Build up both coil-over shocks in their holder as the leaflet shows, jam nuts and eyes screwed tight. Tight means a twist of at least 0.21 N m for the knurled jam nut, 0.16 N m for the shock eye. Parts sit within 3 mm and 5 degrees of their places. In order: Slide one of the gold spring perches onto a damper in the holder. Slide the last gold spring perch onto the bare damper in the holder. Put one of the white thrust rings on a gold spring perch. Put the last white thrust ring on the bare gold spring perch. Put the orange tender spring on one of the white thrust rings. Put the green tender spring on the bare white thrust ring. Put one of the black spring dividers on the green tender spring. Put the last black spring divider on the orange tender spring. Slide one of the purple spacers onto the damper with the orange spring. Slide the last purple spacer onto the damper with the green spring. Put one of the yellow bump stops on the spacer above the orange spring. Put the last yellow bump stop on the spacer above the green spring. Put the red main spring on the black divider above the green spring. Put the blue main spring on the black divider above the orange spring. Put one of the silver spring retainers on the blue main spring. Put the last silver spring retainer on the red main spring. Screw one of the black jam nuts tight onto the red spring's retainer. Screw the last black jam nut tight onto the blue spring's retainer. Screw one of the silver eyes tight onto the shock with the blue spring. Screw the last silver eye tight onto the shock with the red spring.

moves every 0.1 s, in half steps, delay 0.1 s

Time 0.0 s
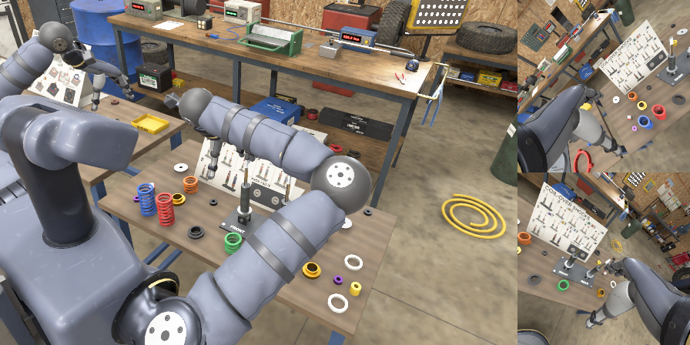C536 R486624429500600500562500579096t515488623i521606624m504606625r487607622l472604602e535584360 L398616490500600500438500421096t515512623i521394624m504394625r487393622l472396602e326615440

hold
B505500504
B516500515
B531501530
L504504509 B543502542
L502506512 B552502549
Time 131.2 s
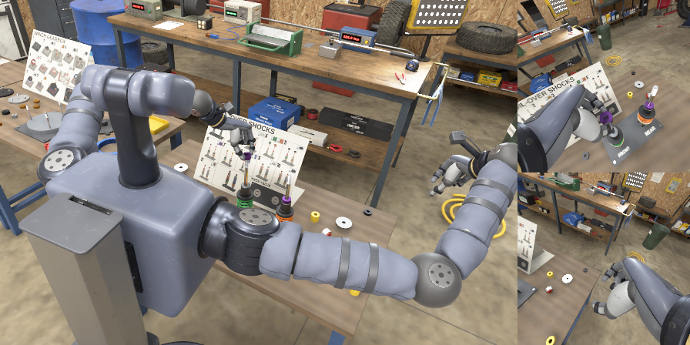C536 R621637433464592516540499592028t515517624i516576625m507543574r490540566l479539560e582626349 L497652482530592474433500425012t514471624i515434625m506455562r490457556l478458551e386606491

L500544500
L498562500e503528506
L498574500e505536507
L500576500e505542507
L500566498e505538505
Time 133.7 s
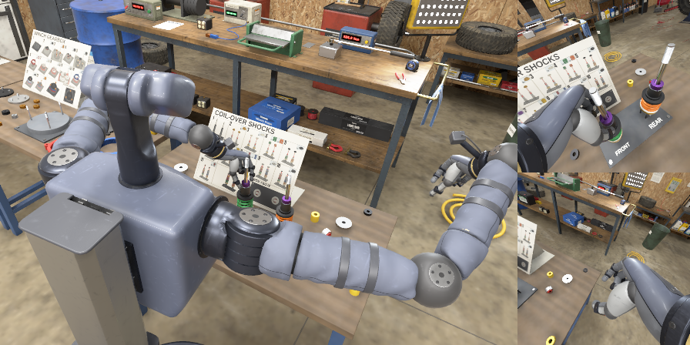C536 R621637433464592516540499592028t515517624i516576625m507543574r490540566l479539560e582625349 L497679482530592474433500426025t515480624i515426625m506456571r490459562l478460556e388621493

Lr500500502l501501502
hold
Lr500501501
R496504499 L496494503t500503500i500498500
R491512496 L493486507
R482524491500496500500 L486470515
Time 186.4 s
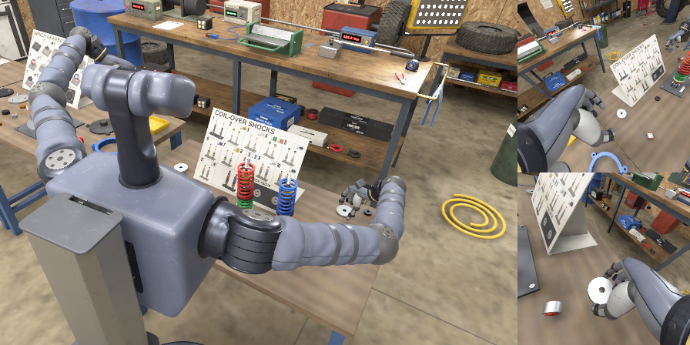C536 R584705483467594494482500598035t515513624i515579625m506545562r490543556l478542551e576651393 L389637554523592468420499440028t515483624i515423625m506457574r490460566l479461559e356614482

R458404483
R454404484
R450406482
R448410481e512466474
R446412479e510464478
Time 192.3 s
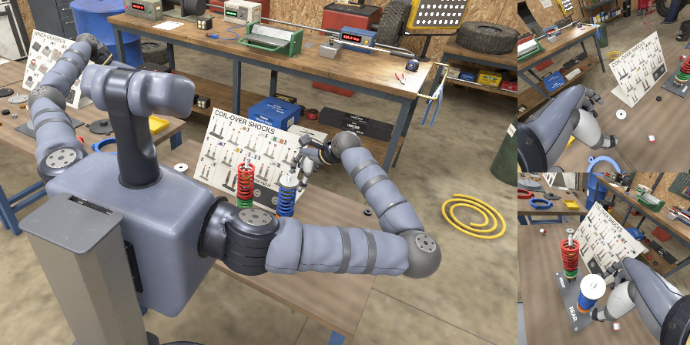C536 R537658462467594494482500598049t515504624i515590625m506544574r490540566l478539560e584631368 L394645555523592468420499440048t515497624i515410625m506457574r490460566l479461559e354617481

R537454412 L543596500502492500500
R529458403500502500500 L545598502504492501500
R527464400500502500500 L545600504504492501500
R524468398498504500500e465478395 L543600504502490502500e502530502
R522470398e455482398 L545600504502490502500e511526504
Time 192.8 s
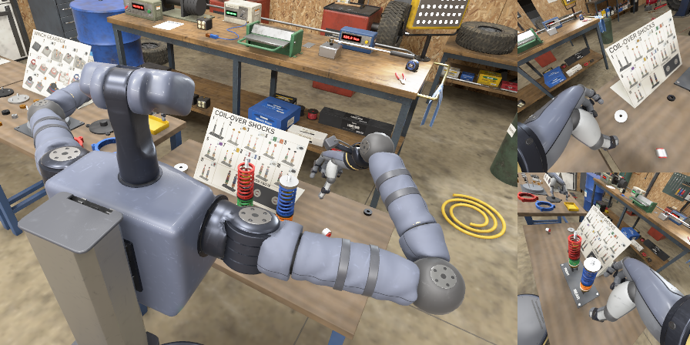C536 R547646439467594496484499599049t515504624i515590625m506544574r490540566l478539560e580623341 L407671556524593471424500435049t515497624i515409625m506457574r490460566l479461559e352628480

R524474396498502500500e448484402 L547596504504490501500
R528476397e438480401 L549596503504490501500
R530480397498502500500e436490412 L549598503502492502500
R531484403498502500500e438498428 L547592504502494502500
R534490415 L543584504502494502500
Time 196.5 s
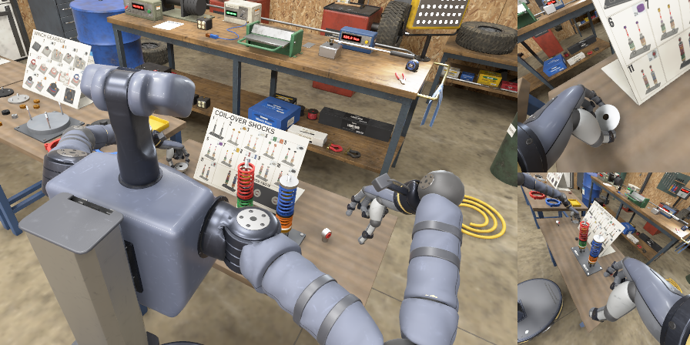C536 R561637394467594496488500599049t515504624i515590625m506544574r490540566l478539560e554619304 L427721557525594477433500426033t515486624i515421625m506456564r490459557l478459552e367649484

L521420472e463442498
L530414462
L537416455
L540418452
L544420450
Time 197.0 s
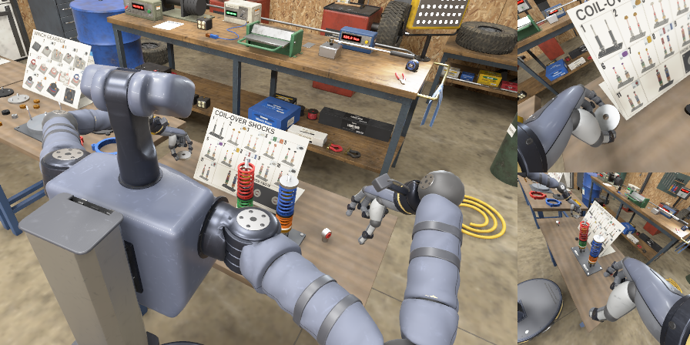C536 R561637394467594496488500599049t515504624i515590625m506544574r490540566l478539560e554619304 L434700549525594478433500426033t515486624i515421625m506455562r490458556l478458551e357635483

L545424447498500500500
L547428445e491458497
L549430443e498460498
L553432442e502462500
L554434440e504468501
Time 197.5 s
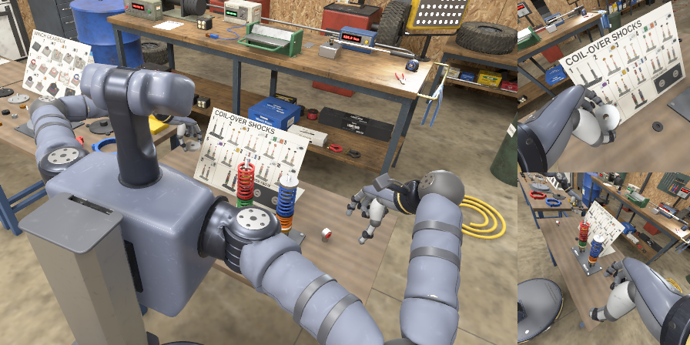C536 R561637394467594496488500599049t515504624i515590625m506544574r490540566l478539560e554619304 L447679534525594477433500426033t515486624i515421625m506455562r490458556l478458551e354623481

L554436440e513470506
L556440439
L558444437500498500500
L560444436
L561450434
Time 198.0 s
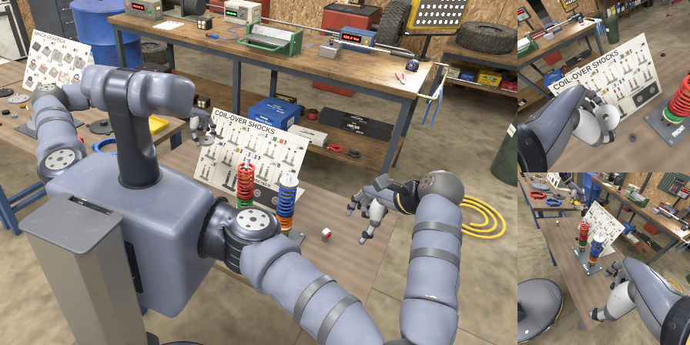C536 R561637394467594496488500599049t515504624i515590625m506544574r490540566l478539560e554619304 L462662517525594478434500425033t515486624i515421625m506455562r490458556l478458551e358615483

L563454434e543462515
L565458432e549458514
L567462431
L569470431
L569476431
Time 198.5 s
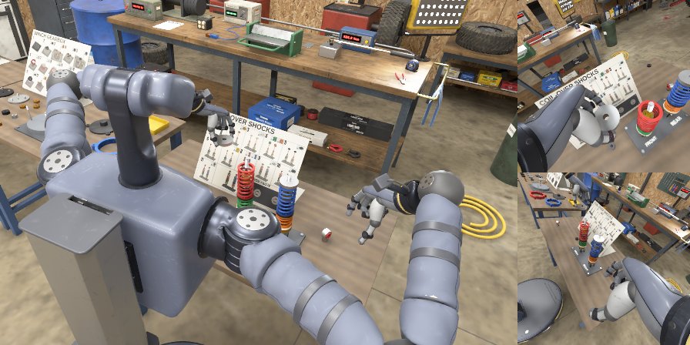C536 R561637394467594496488500599049t515504624i515590625m506544574r490540566l478539560e554619304 L480650498525594478434500425033t515486624i515421625m506455562r490458556l478458551e370605487

L564488438e567470508
L556498447
L536508465
L519512480
L507508493
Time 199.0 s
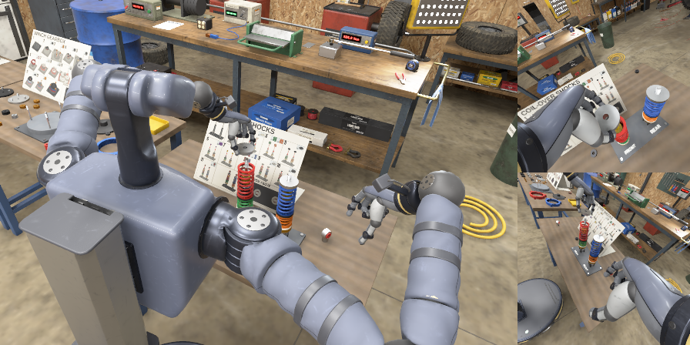C536 R561637394467594496488500599049t515504624i515590625m506544574r490540566l478539560e554619304 L496647483525594478434500425033t515486624i515421625m506455562r490458556l478458551e387599489

hold
hold
hold
hold
L500506500
L500514500
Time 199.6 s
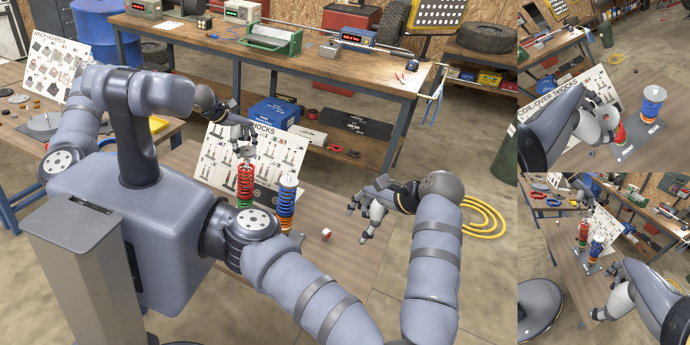C536 R561637394467594496488500599049t515504624i515590625m506544574r490540566l478539560e554619304 L497649482525594478434500425033t515486624i515421625m506455562r490458556l478458551e388600489

L500516498
L500516500
L500522500
L500528500
L500530500
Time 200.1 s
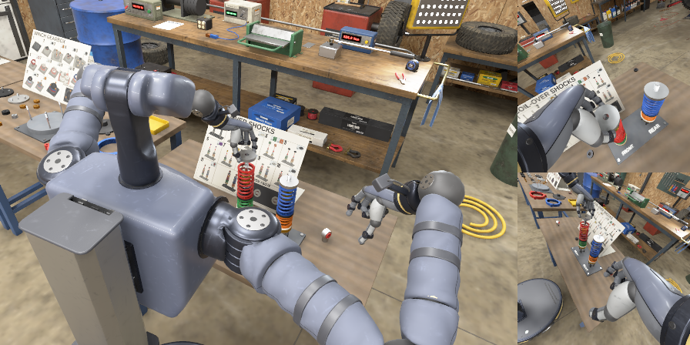C536 R561637394467594496488500599049t515504624i515590625m506544574r490540566l478539560e554619304 L497653482525594477434500425033t515486624i515421625m506455562r490458556l478458551e389602490

L498530500
L498524498
L500516500e502504502
L500514500e502498500
L500512500e502506502
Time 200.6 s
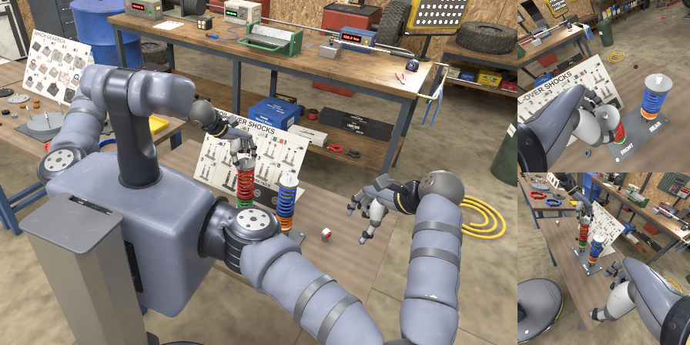C536 R561637394467594496488500599049t515504624i515590625m506544574r490540566l478539560e554619304 L497661482525594477434500425033t515486624i515421625m506455562r490458556l478458551e389605491

Le500506502
hold
hold
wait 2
Lt502486499i501511499m500500501r500499499l500500499
Lt501495501i502503502m500503512r500499500
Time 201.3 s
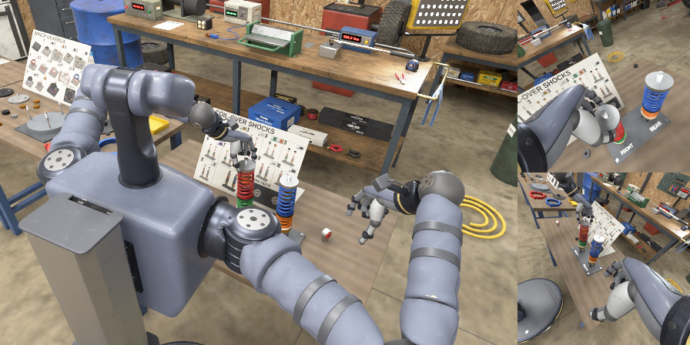C536 R561637394467594496488500599049t515504624i515590625m506544574r490540566l478539560e554619304 L497662482525594478434500425033t515486624i515420625m506455562r490458556l478458551e389606491

Lt501507502i503489502m499496537r500501502l501501501
L500502500t500521499i506479499m499461557r500502506l501502503
Lt500523498i506478497m497444547r500500506l500501504
Lt499517497i505486497m500451522r500501504l500502504
Lt499508498m501462510r500500502l500501503
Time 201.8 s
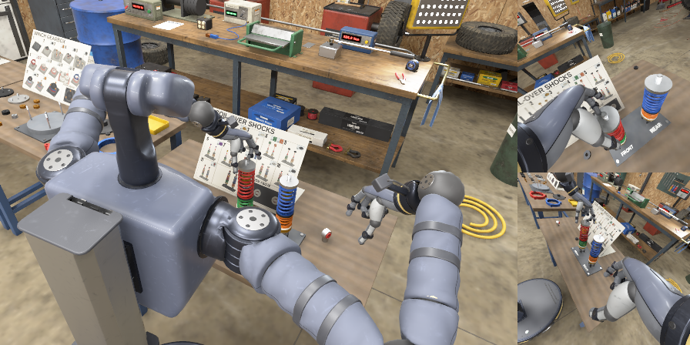C536 R560637394467594496488500599049t515504624i515590625m506544574r490540566l478539560e554619304 L497660482526594479434502425078t516507624i522397625m505431618r490459562l478460554e389605491

Lm502463505r500500502
L506524509m503460504r500500502l501500502
Lm502456502r500500502
Lm501467498r500500502l501500502
R502498500 L504502499m499499500l500500502
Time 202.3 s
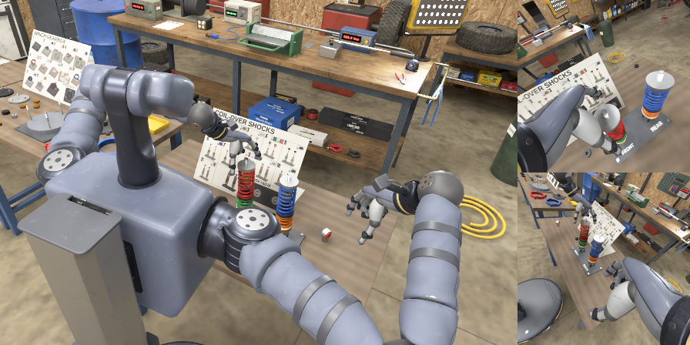C536 R561637394467594496488500599049t515504624i515590625m506544574r490540566l478539560e554619304 L497663482525594478434500425096t515512623i523395624m508386624r490459565l479461558e389606491

L497496496m499509502r500501501
R495498497 Lm499510502
hold
L499500504t500491501i500507501m500506500
L491500508t500490501i500509501m500513500
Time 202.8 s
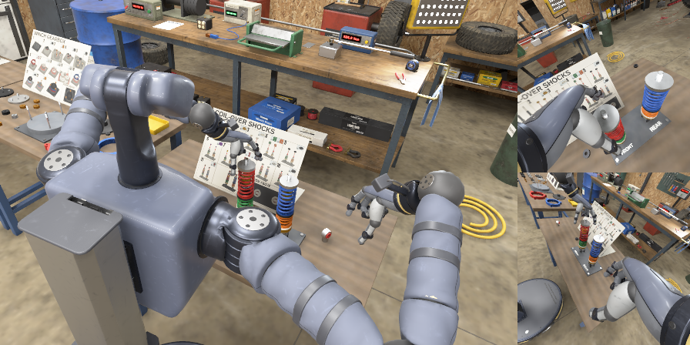C536 R560637394467594496488500599049t515504624i515590625m506544574r490540566l478539560e554619303 L497662482525594478434500425096t515511623i523395624m507393625r490460566l478461560e390606491

L482504513t500492501i500508501m500513500
L469522522502498502500t500494500i500506500m500506500
L461542531505494505500t500492500i500509500m500508500
L460564536506492509500t500487500i500512500m500512500e478518500
L459578534508492513500t500487500i500512500m500512500
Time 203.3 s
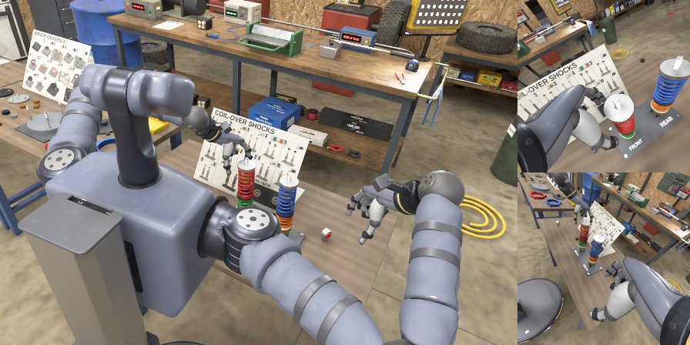C536 R560637394467594496488500599049t515504624i515590625m506544574r490540566l478539560e554619304 L490669488523595481436500423071t515496624i523411625m507410625r490460566l478461560e384609491

L461584531511490514500t500498500i500501500m500500501
L461588531513488516500t501495500i500502500m500502500r500500499l501500499
R500500500 L459588534513488516500t500498500i500504500m500504500r500499500l501500500
L457586534511488516500t500496500r500500501e503536504
L458584536511488514500t500499500i500501500m500501500r500500501e507530503
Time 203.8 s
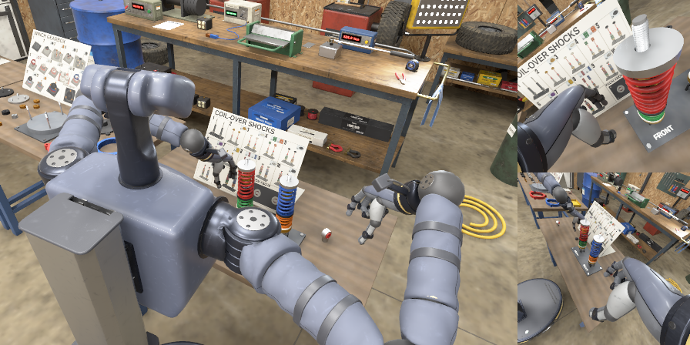C536 R561637394467594496488500599049t515504624i515590625m506544574r490540566l478539560e554619304 L478693498511599492444500417052t515486624i523420625m507419625r490460566l479461559e382618492

L458582536511490514500t500493500i500502500m500503500r500500499l500500499
L461574533508492511500t500499500m500502500r500500499l499500500
L468562526505494507500t500496500i500503500m500503500l500500499
L480544516t500502500i501500500m500501500l500500501
L491528508500498502500m500499500
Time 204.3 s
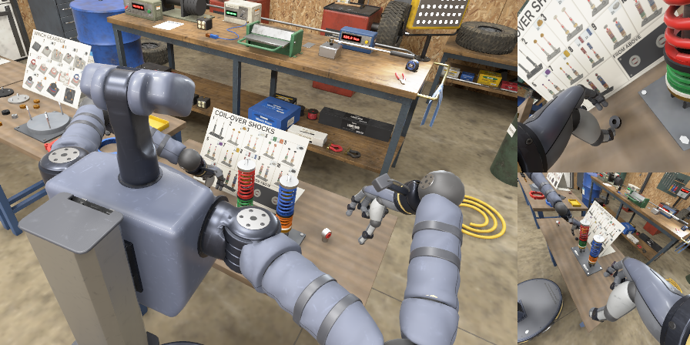C536 R561637394467594496488500599049t515504624i515590625m506544574r490540566l478539560e554619304 L467714507501600500451500413044t515482624i523423625m506423625r490460566l479461559e382629492

L496514501i500499500m500499500
L500504500
hold
hold
hold
L500508500
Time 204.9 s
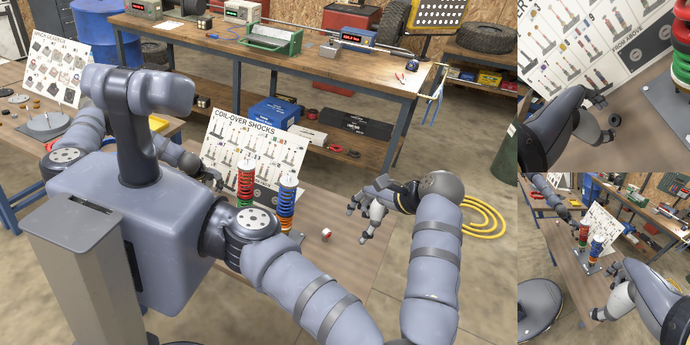C536 R561637394467594496488500599049t515504624i515590625m506544574r490540566l478539560e554619304 L467716507500600500451500413047t515484624i524422625m506422625r490460566l478461560e382630492

L502520500e506508501
L502528498e513510502
L500530500t500496500i500504500m500504500
L500528500502502500500t500495500i500505500m500505500
L500522500t500495500i500505500m500505500
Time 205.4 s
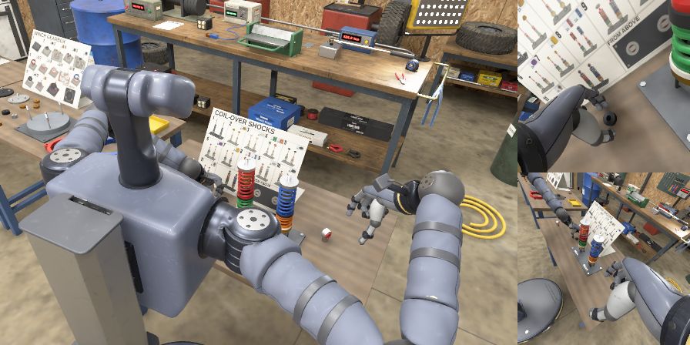C536 R561637394467594496488500599049t515504624i515590625m506544574r490540566l478539560e554619304 L467723507500600500451500413041t515481624i523425625m506425625r490460566l478461560e384634492

L500514498500500500500i500501500m500501500l501500499
Lt500493499i500503499m500503499r500500499l501500498
Lt501488498i500506499m500505499r500500497l501500497
Lt501487498m500506499
L500502502t501490498i500505499m500505499r500500497l501500497
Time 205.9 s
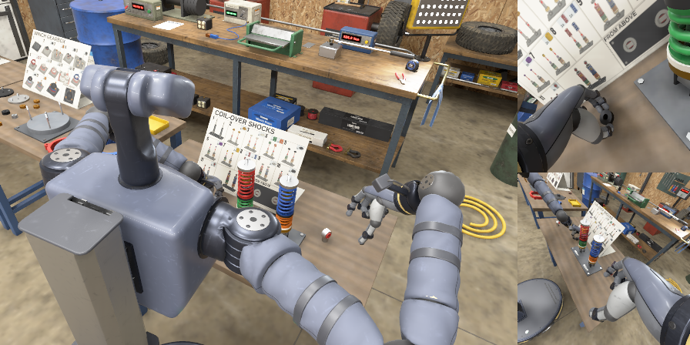C536 R561637394467594496488500599049t515504624i515590625m506544574r490540566l478539560e554619304 L467724507500600500451500413027t515473623i524431625m506430625r490460564l479461558e385635492

Lt501491498i499505499m500506499r500500497
Ll500500498
Lr500500497l500500498
Lt501490498i500505500l500500498
Lr500499497l500499498
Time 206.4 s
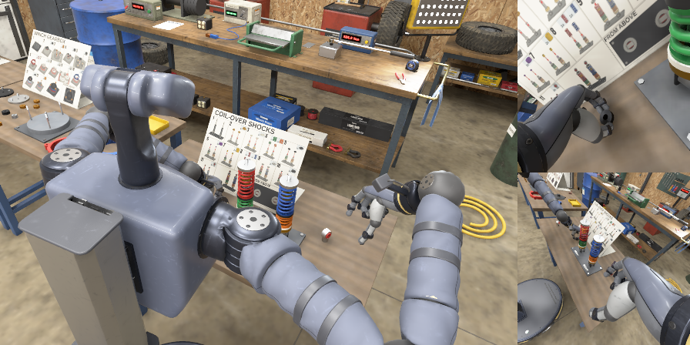C536 R561637394467594496488500599049t515504624i515590625m506544574r490540566l478539560e554619304 L467724507500600500451500413025t515473624i523433625m507432625r490460559l479461554e385635492

L500500500i500505499m499506498l500499498
L500492500t500489497
L500478500t500491498m500505499r499499499l500499499
L499454496t500493498i499503499
L498438490r500499499l500499499e492458501
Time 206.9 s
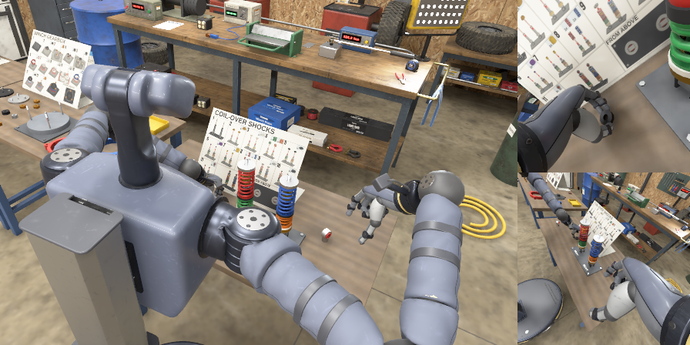C536 R561637394467594496488500599049t515504624i515590625m506544574r490540566l478539560e554619304 L467721507500600500451500413025t515473624i524433625m506432625r490459557l478459552e384634492

L499426484500494500500r500498499l500499499
L502418477500488502500
L505412471500484502500
L506406466500482500500t501490498i500504499e512448500
L510404464498478500500t501489498i500505499m500506498e520444500
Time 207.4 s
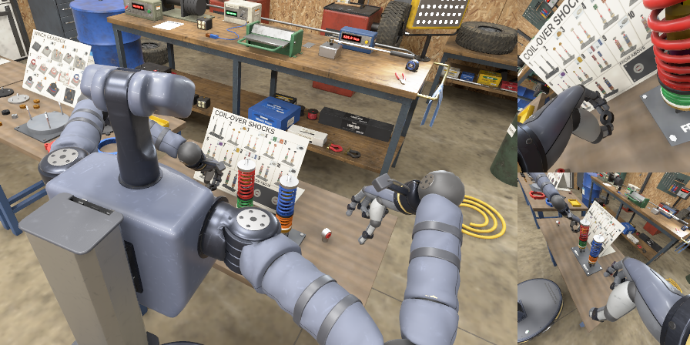C536 R561637394467594496488500599049t515504624i515590625m506544574r490540566l478539560e554619304 L468699501500600501459501409025t515473624i523433625m507432625r490457556l478458551e382623492

L514404463498476500500t501488497e530446499
L518406462500474502500
L522406462500472502500
L526406461498472500500
L532408462498474500500e561440487
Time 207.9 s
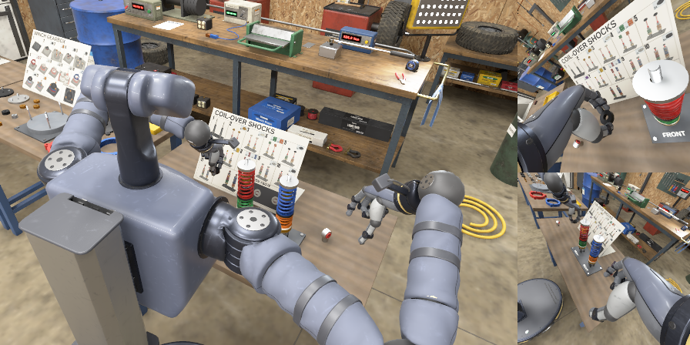C536 R561637394467594496488500599049t515504624i515590625m506544574r490540566l478539560e554619304 L472672491500600500482501402025t515472624i524433625m507432625r490457556l478458551e391608492

L540412464500474502500
L551416467500476502500
L562426473498478500500e580444469
L571440479500482500500e580440461
L569466488500486500500e574466469
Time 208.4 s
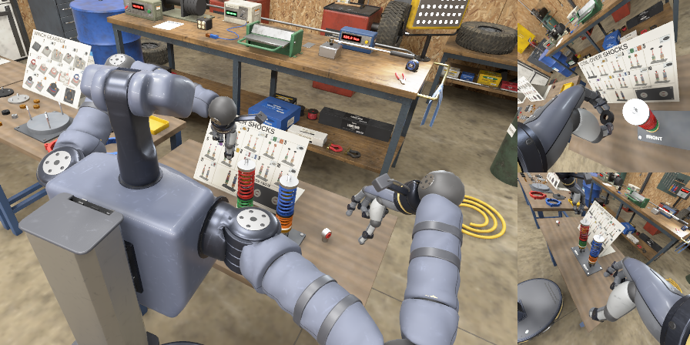C536 R561637394467594496488500599049t515504624i515590625m506544574r490540566l478539560e554619304 L486650482500600500505500400025t515472624i524433625m507432625r490457556l478458551e410593487

L559492498500490500500
L540508505
L521512506
L509508503
hold
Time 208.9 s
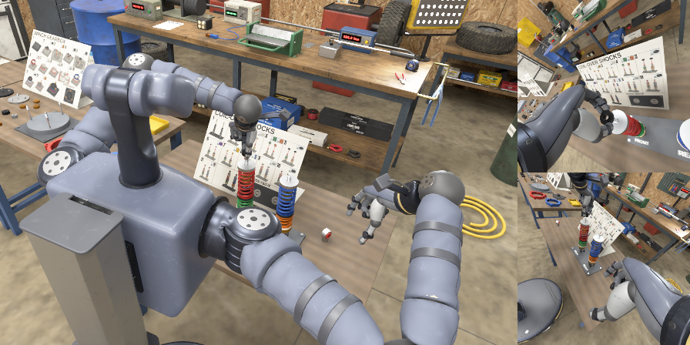C536 R561637394467594496488500599049t515504624i515590625m506544574r490540566l478539560e554619304 L497649482500600500511500401025t515472624i524433625m507432625r490457556l478458551e424590482

hold
hold
hold
L498508500
L498514498502500502500
L500516498
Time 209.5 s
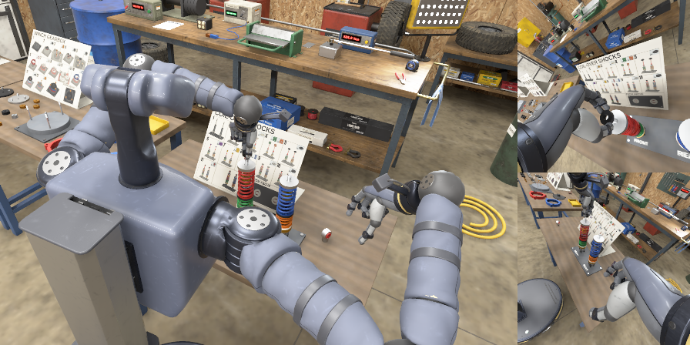C536 R561637394467594496488500599049t515504624i515590625m506544574r490540566l478539560e554619304 L497650482500600500511500401025t515472624i524433625m507432625r490457556l478458551e425591482

L500516500500500502500
L498520500
L498524500
L500522500
L500516500t501491498i499504499m499506498
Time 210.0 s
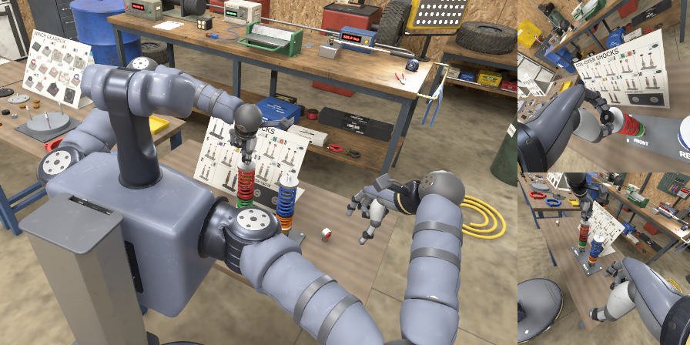C536 R561637394467594496488500599049t515504624i515590625m506544574r490540566l478539560e554619304 L497655482498600501511501401025t515472624i524433625m507432625r490457556l478458551e426593482

L500508500t501493499i499503500m499505498
hold
L498502500t501492498
Lt501491498i500504499m500505498
Lt501489498m500506498
Lt501488497i499505499
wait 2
L496504503498514498500t501485496i499507498m500508497
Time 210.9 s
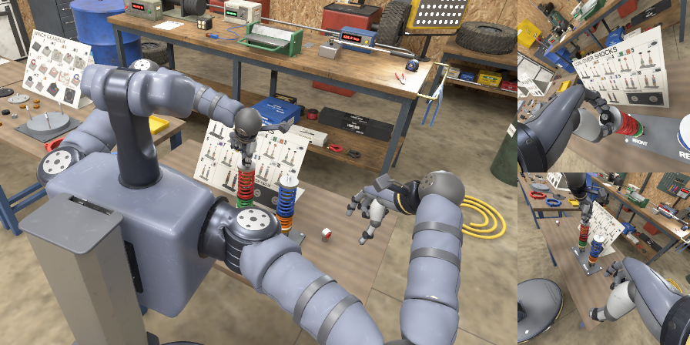C536 R561637394467594496488500599049t515504624i515590625m506544574r490540566l478539560e554619304 L497657481499600501511501401025t516472624i524433625m506432625r490457556l478458551e426594483

L494504503497536496500e462498513
L496504503498568498500t500484495i499508498m500509497
L496504503498594500500
L496504503500608500500e401526528
L496504503500610500500
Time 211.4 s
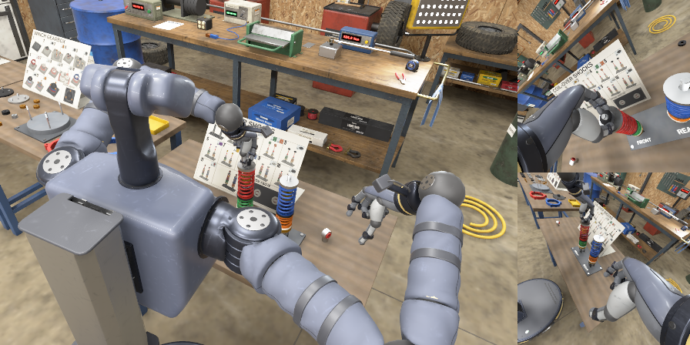C536 R561637394467594496488500599049t515504624i515590625m506544574r490540566l478539560e554619304 L497658482500600499455499411024t517473624i523434625m506433624r490457556l478458551e413596487

L496504503500600498500e421530514
L498504502500590498500e440520507
L498504502500586500500
L498504502500584500500
L498504502498582498500t498484496
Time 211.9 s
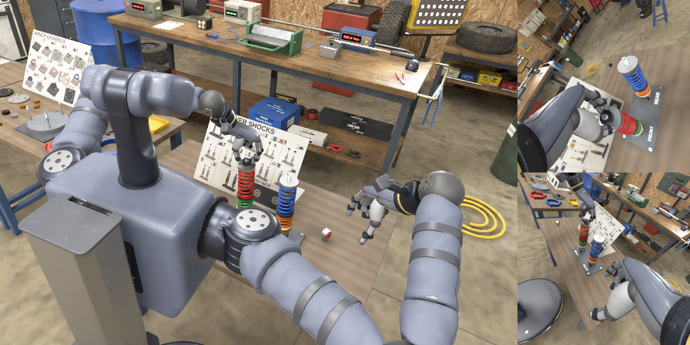C536 R561637394467594496488500599049t515504624i515590625m506544574r490540566l478539560e554619304 L497658482499600500402499480024t517472624i523434625m507433625r490457556l478458551e395603491

L500504502498584498500e511590516
L500504502500590500500e533610514
L498504502500596500500
L498504502500602500500
L500504502500608500500t499490498i500504499m500505499
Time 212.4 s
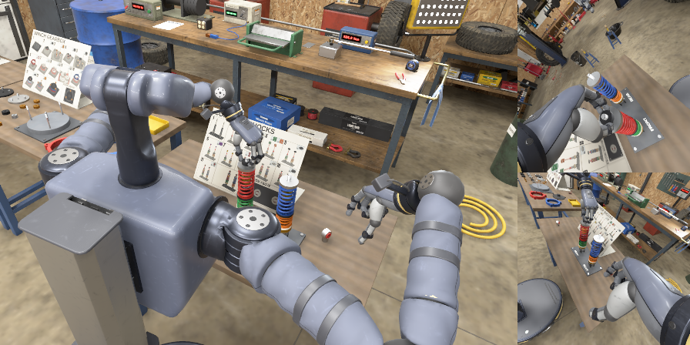C536 R561637394467594496488500599049t515504624i515590625m506544574r490540566l478539560e554619304 L497658482500600501420499560024t515472624i523434625m507433625r490457556l478458551e401623494

L500504502498612500500t500498500i500501500m500501500
L500504500498580500500t500501500i500499500m500499500
L500504500500496502500t500502500i500498500m500498500e496496501
L498504500500428502500t499503500i500496500m500496500e433494514
L496500501500404500500m500497500
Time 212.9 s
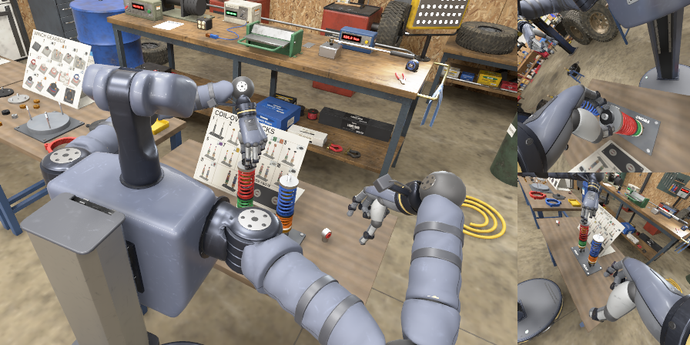C536 R561637394467594496488500599049t515504624i515590625m506544574r490540566l478539560e554619304 L497658482499600501455499589029t516476624i524432625m507431625r490457556l478458551e416626492

L496498501500400498500
L500498500500402498500t500501500i500498500r500501501l500500501
L504498499500404498500t500501500r500502502l501502502e445460500
L502500498500410500500r500501504l501502502
L498498498500414500500r500501504l501502503
